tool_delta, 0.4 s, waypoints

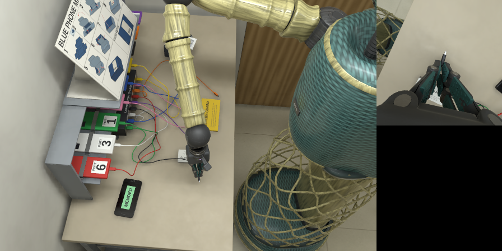R 36 1312 606, 2 99 -10, -98 0 -18, 6. Base. Camera 1396, 0 85 52, 100 0 0

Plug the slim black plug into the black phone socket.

R500500500500500500494 B500500462
